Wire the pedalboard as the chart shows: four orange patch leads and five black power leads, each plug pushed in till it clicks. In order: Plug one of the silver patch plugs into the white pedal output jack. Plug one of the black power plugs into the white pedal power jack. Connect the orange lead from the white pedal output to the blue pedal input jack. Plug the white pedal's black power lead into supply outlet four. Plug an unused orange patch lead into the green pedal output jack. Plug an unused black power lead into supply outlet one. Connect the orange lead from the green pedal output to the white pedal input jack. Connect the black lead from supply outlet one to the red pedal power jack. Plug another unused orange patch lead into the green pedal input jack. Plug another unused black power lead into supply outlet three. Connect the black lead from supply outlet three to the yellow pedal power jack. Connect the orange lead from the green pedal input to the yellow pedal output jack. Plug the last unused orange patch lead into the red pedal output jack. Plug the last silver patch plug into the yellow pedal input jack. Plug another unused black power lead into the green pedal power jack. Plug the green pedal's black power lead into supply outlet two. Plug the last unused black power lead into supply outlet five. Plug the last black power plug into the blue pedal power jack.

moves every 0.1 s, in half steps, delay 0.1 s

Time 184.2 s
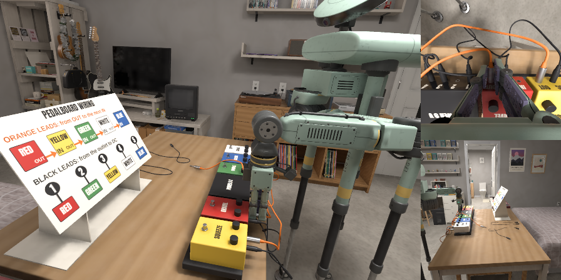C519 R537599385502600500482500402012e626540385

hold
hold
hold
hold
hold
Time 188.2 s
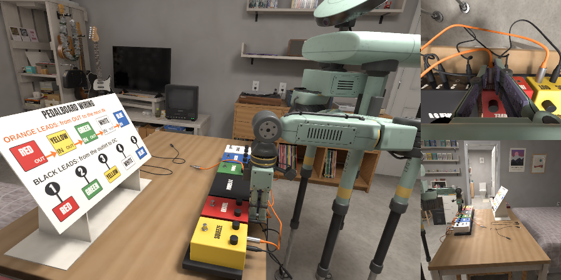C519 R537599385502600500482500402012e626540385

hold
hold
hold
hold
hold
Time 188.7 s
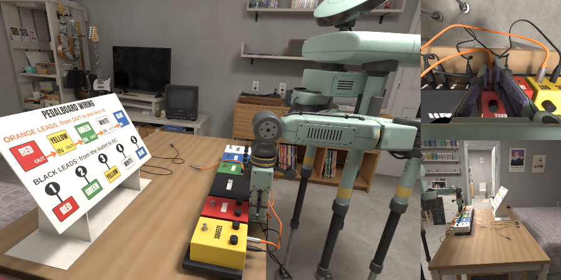C519 R537599385502600500482500402012e626540385

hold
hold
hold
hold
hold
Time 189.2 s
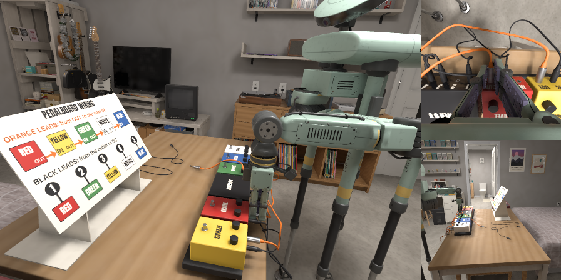C519 R537599385502600500482500402012e626540385

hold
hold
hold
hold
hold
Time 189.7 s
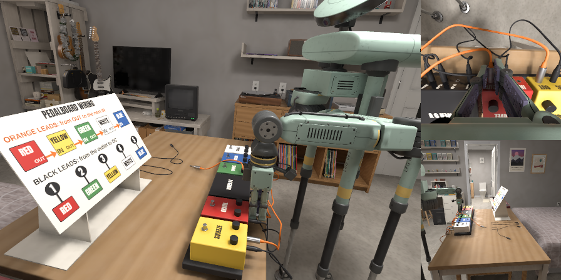C519 R537599385502600500482500402012e626540385

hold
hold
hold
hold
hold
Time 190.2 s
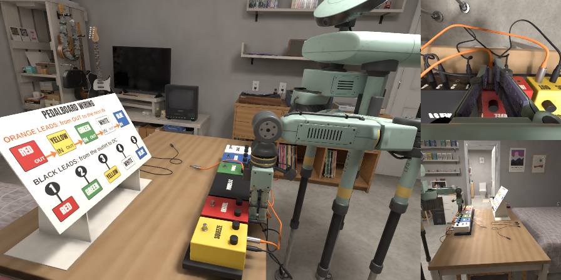C519 R537599385502600500482500402012e626540385

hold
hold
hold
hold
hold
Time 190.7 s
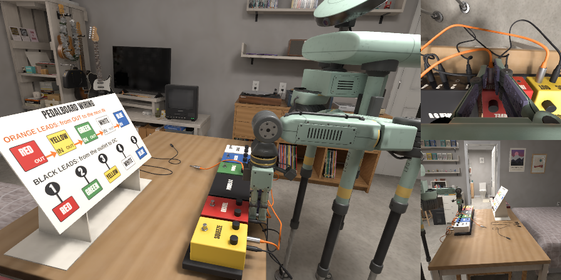C519 R537599385502600500482500402012e626540385

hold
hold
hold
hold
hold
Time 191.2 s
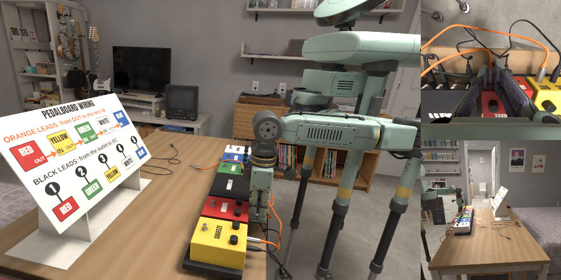C519 R537599385502600500482500402012e626540385

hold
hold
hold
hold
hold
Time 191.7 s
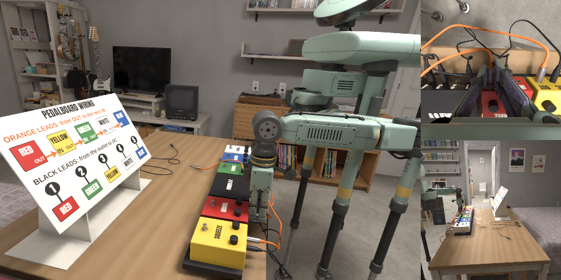C519 R537599385502600500482500402012e626540385

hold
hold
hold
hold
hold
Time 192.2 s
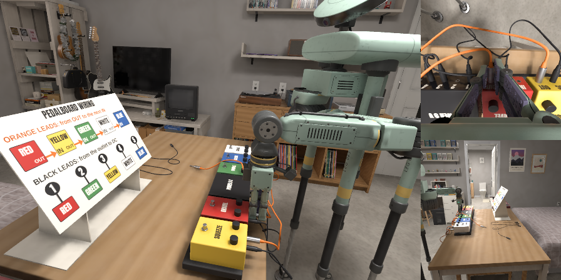C519 R537599385502600500482500402012e626540385

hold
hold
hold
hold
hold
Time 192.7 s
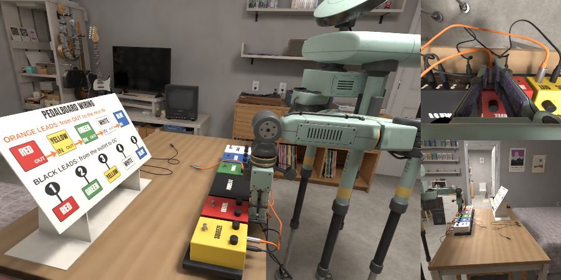C519 R537599385502600500482500402012e626540385

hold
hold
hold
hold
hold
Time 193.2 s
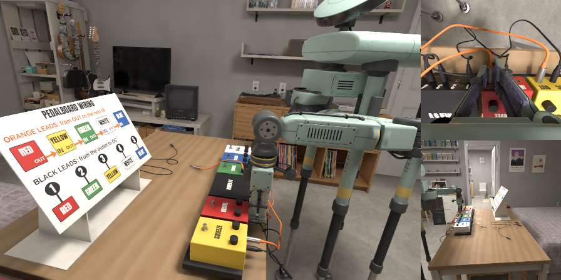C519 R537599385502600500482500402012e626540385

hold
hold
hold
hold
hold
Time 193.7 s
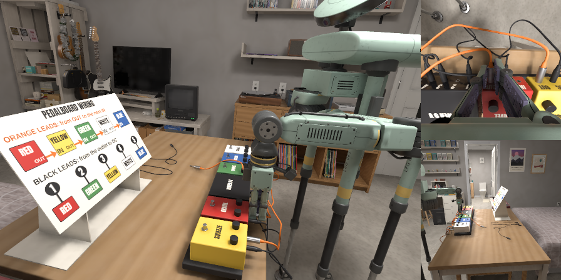C519 R537599385502600500482500402012e626540385

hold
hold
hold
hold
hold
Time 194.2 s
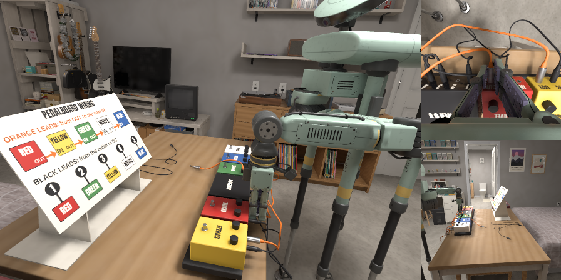C519 R537599385502600500482500402012e626540385

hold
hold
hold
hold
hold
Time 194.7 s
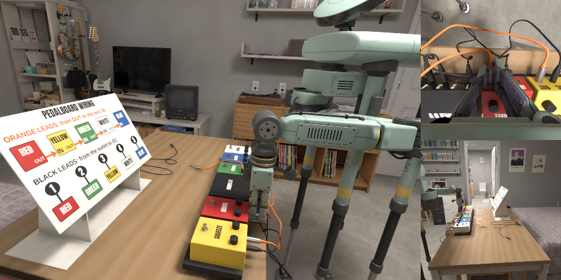C519 R537599385502600500482500402012e626540385

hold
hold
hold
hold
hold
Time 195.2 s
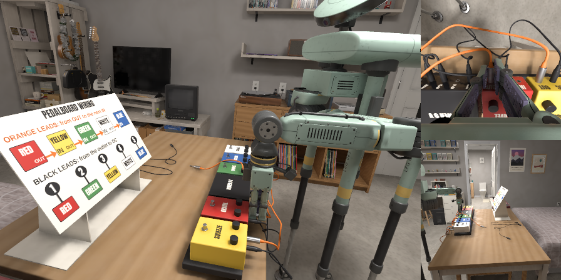C519 R537599385502600500482500402012e626540385

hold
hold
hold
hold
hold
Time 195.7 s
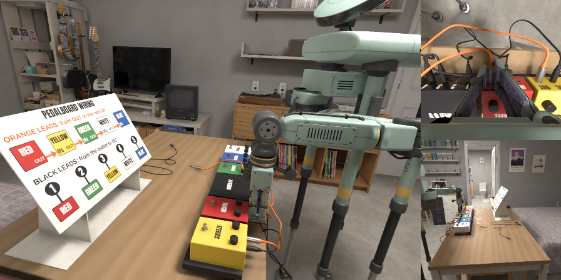C519 R537599385502600500482500402012e626540385

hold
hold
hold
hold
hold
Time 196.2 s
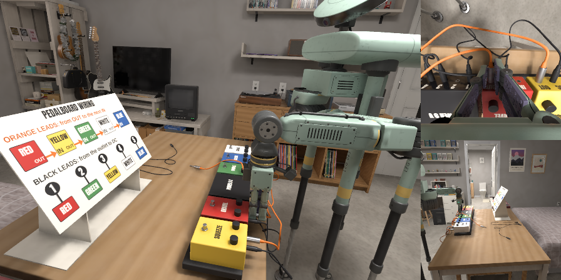C519 R537599385502600500482500402012e626540385

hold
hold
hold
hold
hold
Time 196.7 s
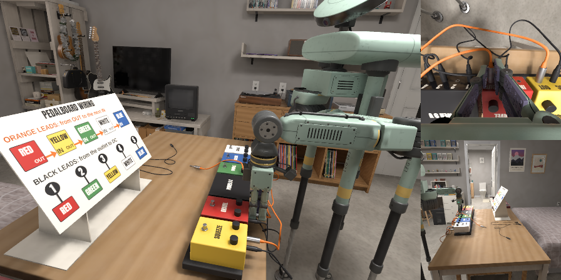C519 R537599385502600500482500402012e626540385

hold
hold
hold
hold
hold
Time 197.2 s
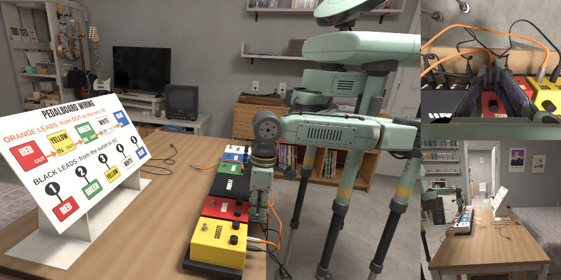C519 R537599385502600500482500402012e626540385

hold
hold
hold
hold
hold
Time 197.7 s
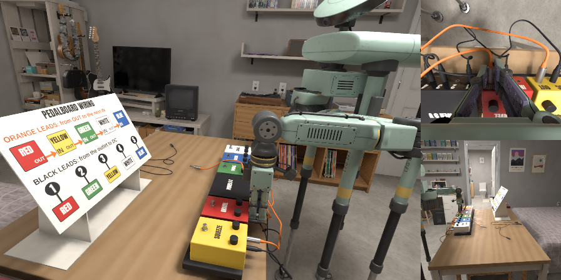C519 R537599385502600500482500402012e626540385

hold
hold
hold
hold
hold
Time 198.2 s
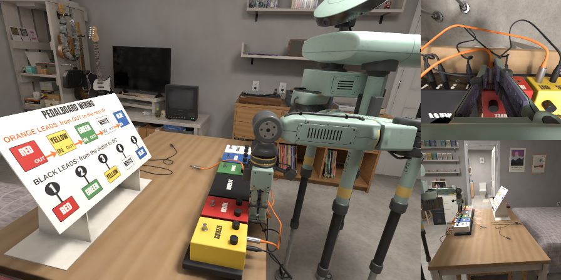C519 R537599385502600500482500402012e626540385

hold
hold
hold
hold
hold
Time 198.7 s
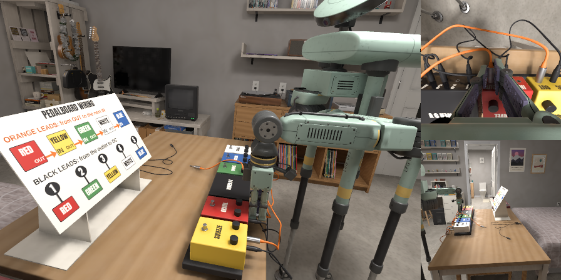C519 R537599385502600500482500402012e626540385

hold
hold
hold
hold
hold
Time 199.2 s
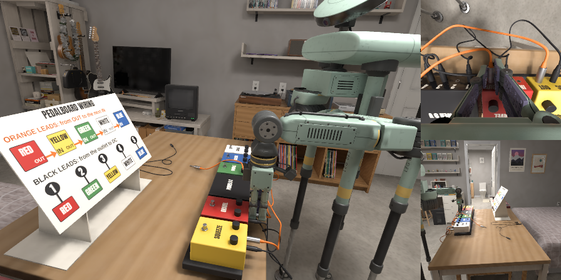C519 R537599385502600500482500402012e626540385

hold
R493498501
R500500500502500505510
R500498500500500504506
hold
hold
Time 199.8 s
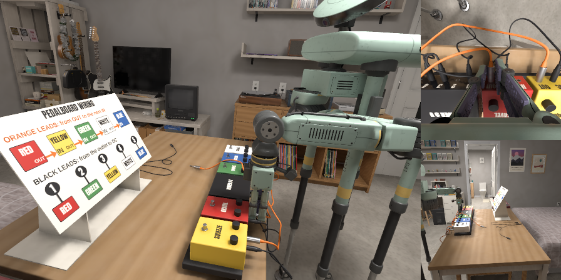C519 R537599385501600500481500402018e627541386

R502500501
R502490501
R503476499
R505456498
R505440503502502501500
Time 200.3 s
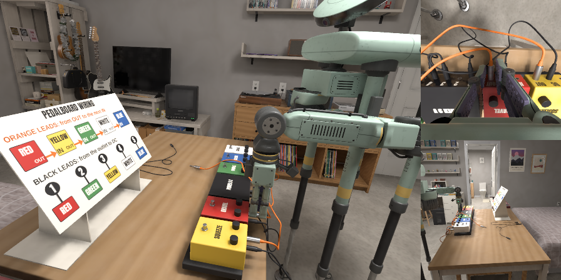C519 R538595385500600500481500402018e628540386

R499438517500504500500e494466504
R487446536500506500517e482464500
R472466560500508500500e468474494
R460484581502512501500e452482489
R451496594502514501500e436484485
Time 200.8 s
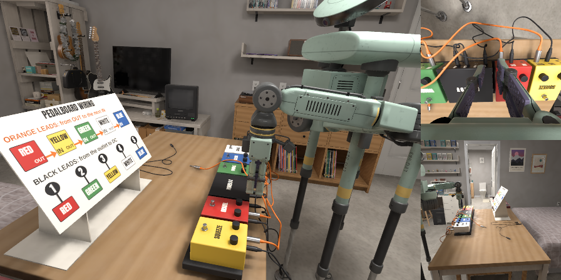C519 R534582395500600500476500403028e625532386

R449500600500514500500e425484485
R448500601500514500500e418486486
R448500601502514501500e411484491
R449500600502514501500e410484495
R448500601502514501500e400484501
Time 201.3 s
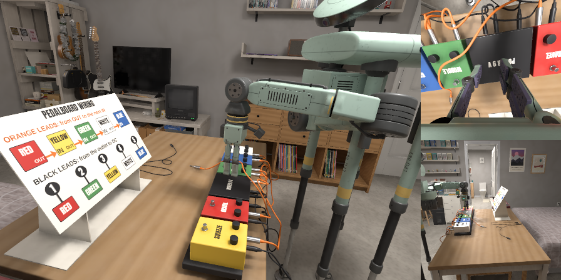C519 R520582421500600500464500407035e605527383

R449500600502514501500e397488507
R448500601502516501500e397484513
R449500600501514503500e397484522
R449500600501514503500e396488528
R448500597502514501500e397490536
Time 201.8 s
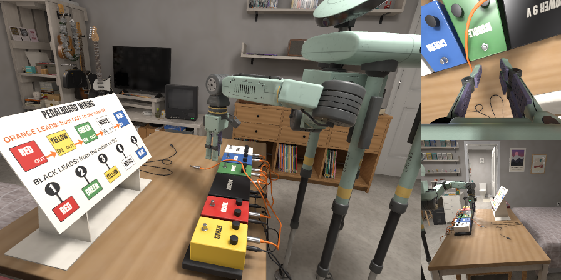C519 R506582448499600500452500412035e576523386

R446500601504514502500e398492543
R451506594502514501500e405496546
R461514579501512503500e422502543
R471528557501508503500e443510531
R481544535502504501500e464520516
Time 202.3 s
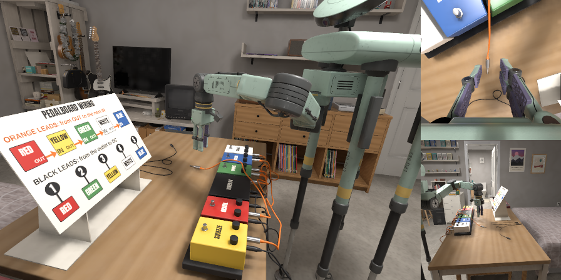C519 R494584472499600501441500419035e550521398

R491552515502502501500e480524504
R497552505
R501540498
R501526498
hold
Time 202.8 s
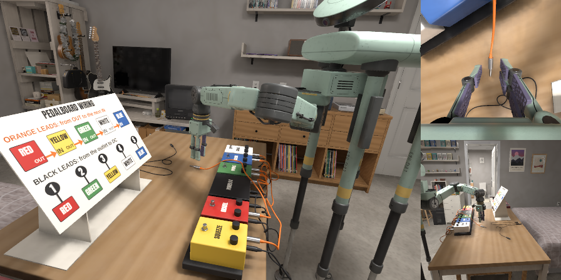C519 R492596475499600502440500420035e543526400

R500504500
R500500500
hold
R500500500500500500492
R502504501498502499500
R502512501496502498500
R502524501497502496500
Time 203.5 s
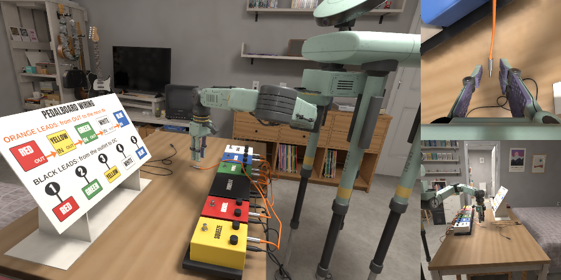C519 R492597475499600501440500420030e543527400

R501536498
R501544498e493518501
R500544500e496512500
R501534503e496512500
R500524500
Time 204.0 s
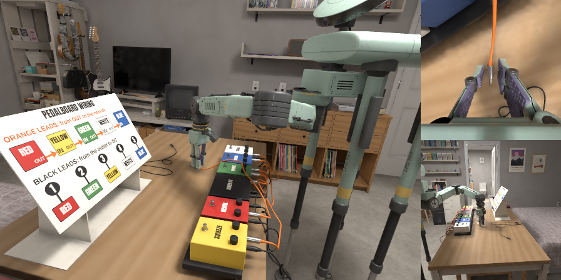C519 R493607475500600500439500421027e541531400

R500512500
hold
hold
R500500500500500500473
hold
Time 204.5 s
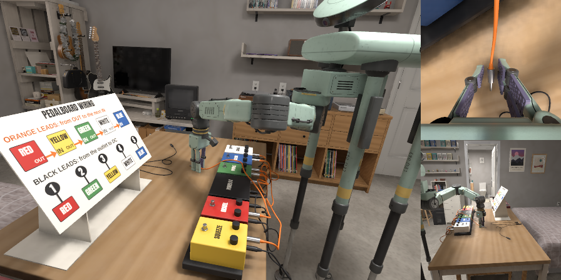C519 R493610475500600500439500421027e540533400

hold
hold
hold
hold
hold
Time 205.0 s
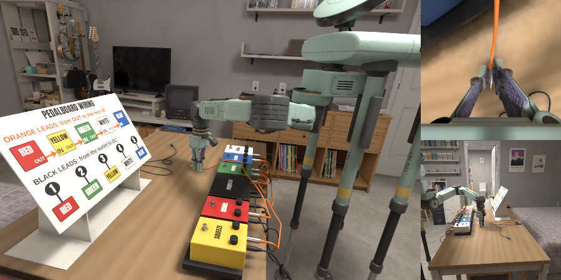C519 R493610475500600500439500421012e540533400

hold
hold
hold
R500488500
R500474500
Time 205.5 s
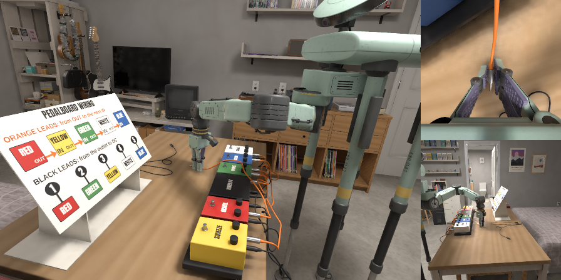C519 R493610475500600500439500421012e540533400

R500452500
R501434498
R499424493e518458500
R497418483
R493424463500498500500
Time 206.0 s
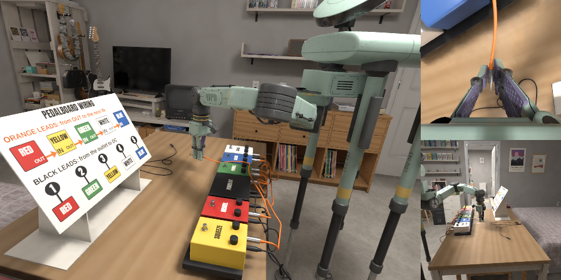C519 R493594474500600500439500420012e543526400

R491434440500496500500
R486444418500496500500e553486472
R483448404500496500500e556490471
R483450399500494500500e555492473
R484452397500494500500e550492477
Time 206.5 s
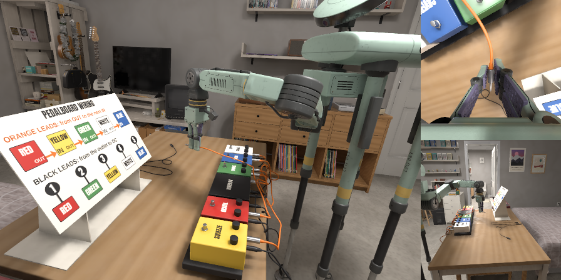C519 R489577455499600501442500419012e555521394

R482452397499494502500e545492484
R482450397499494502500e539492487
R482450397499494502500e531492490
R481450396499494502500e525490494
R481452398e516490499
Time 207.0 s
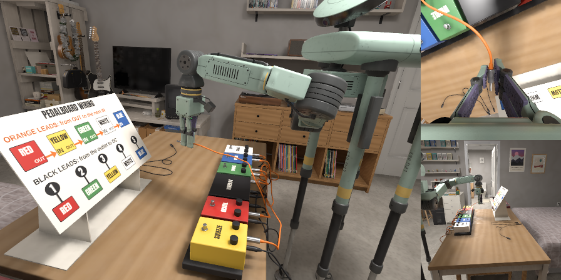C519 R485564427498600502447501415012e567519390

R482452401499496502500e511490501
R483452399499494502500e503488504
R484452397497494501500e495488506
R482452397497494501500e489486510
R481450398499494502500e481484513
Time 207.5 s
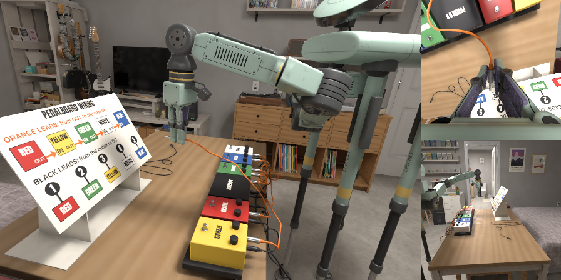C519 R481551400497600502451501413012e569517390

R482450397499494502500e472484518
R485454400497494501500e466484521
R498460406497494501500e471486519
R518464411497494501500e490488513
R546478422499494502500e522492495
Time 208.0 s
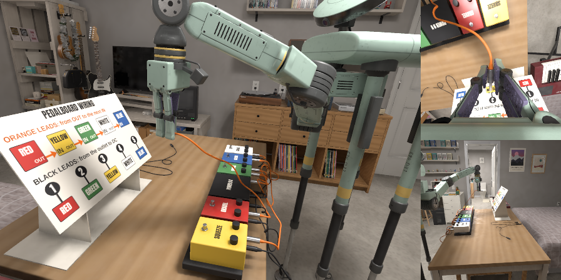C519 R479539374496600503455501410012e561513395

R567488432499494502500e553496481
R584494438499494502500e574500475
R595498439e578502475
R597500440500496500500e578504479
R596500441502494501500e574504484
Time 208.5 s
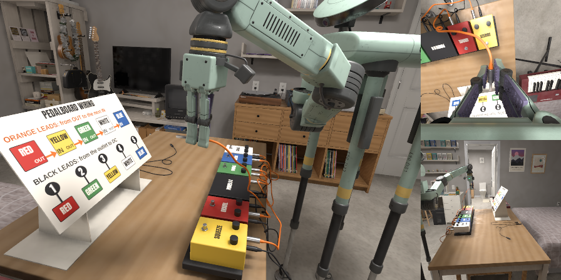C519 R499536356494600502460499409012e575512390

R599500440502494501500e572504488
R596500441500494500500e565504493
R597498440500494500500e560504495
R599498440500494500500e555504497
R599500440500494500500e551502500
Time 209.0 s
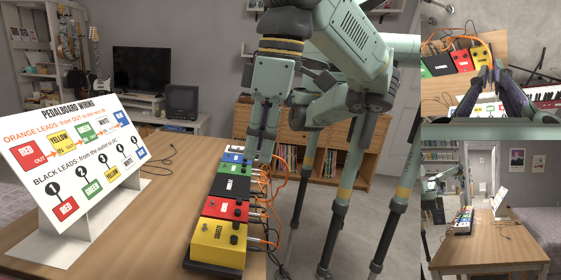C519 R526536340493600502465500406012e594513387

R596500441500494500500e544502501
R597498440500494500500e537502502
R595500443500494500500e530502503
R592508446500494500500e528504502
R575514458500496500500
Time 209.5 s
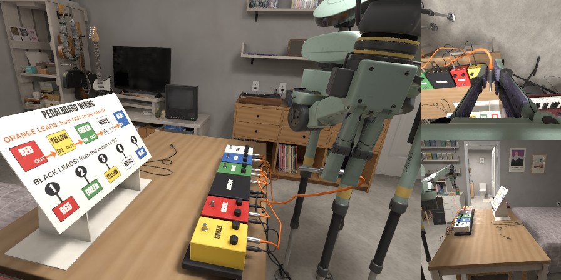C519 R552536324492600503470500405012e606514387

R549534481500496500500
R519556507500494500500
R492576527499494502500e561542498
R473590543501494503500e556548498
R465596550502494501500e550550501
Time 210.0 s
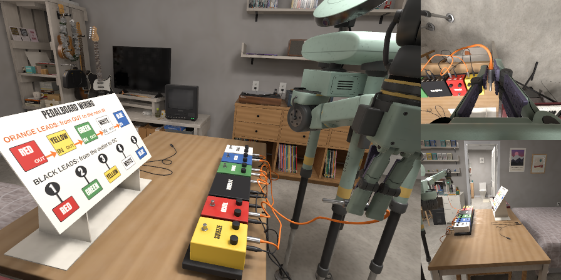C519 R559550324491600502475499403012e617521387

R465596552502496501500e538552498
R465596552501496503500e530552497
R465594550501494503500e525548499
R466594548501494503500e517550497
R467588542501496503500e511548496
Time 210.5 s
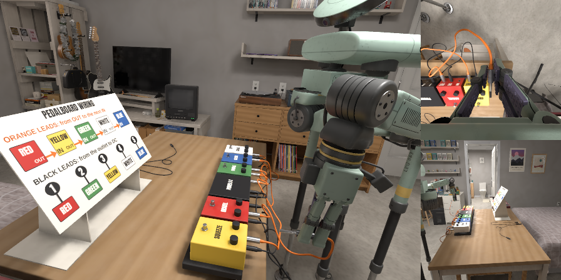C519 R549576338490599501480499402012e628534387

R469582534e505538498
R471574524502498501500
R473560514
R477548507
R483534503
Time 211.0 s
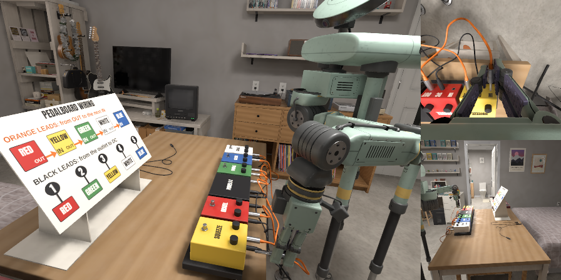C519 R541595345489599502482500402012e628545386

R490522502
R497510501
hold
R500500500
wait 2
R496498500
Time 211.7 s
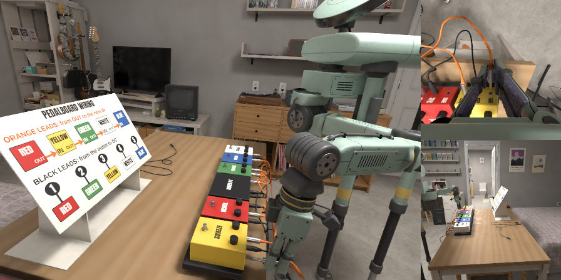C519 R540600345489599502482500402012e626548385

R493498501
R488498501
R486500502e491494496
R480500504e485490495
R475500506
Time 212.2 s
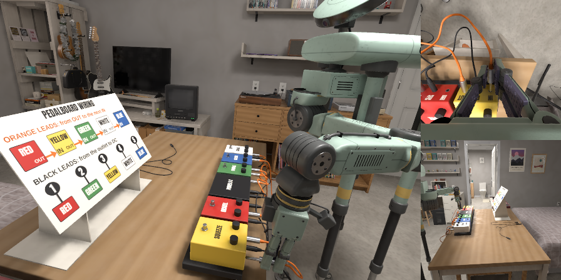C519 R537600345489599502482500402012e624548384

R471500506
R471498506499500502500
R468500507
R463500507
hold
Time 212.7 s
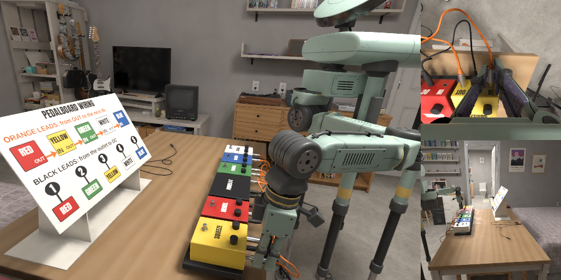C519 R533600346491600502482500402012e620547383

R473498505
hold
hold
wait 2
R495498502
R500498500500500504510
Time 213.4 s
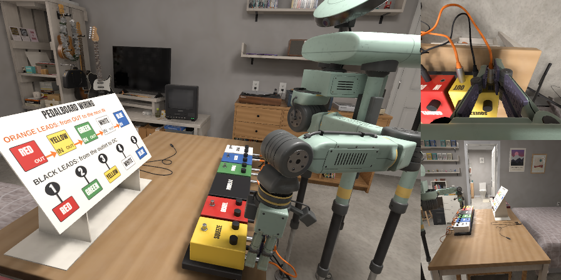C519 R530600347491600502482500402012e618547382

R500498500500500504506
hold
hold
R500498500
R503488499
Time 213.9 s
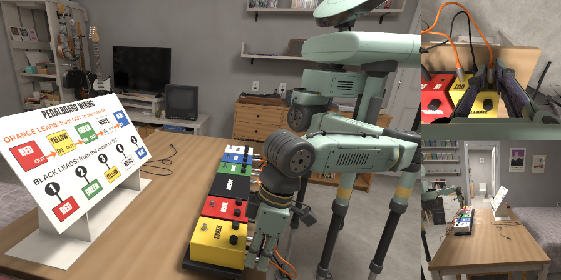C519 R530600347489599502482499402018e619547383

R504474500
R504450500e497468501
R503434504501500498500
R496430518500500496500
R484440534499500493522
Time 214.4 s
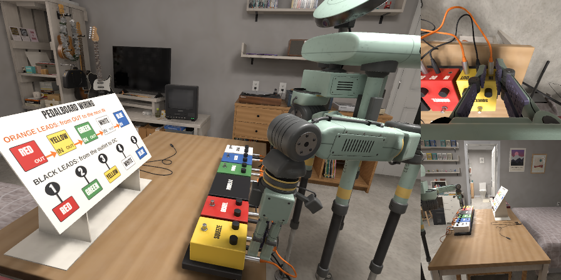C519 R531590347489599502482500402018e619542383

R471454553498500490500e474462499
R463464564499500488500e463460498
R469476552498500490500
R479484534
R491490515501500498500
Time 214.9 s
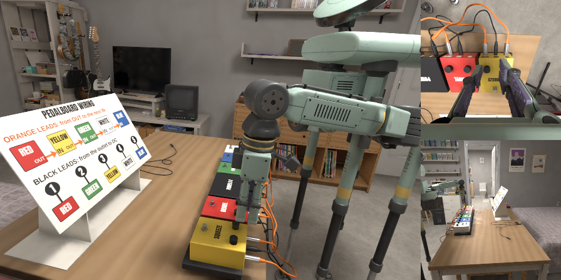C519 R524578360497600500482499402037e612533383

R497496505
hold
hold
B500500499
B504500491
B510501475
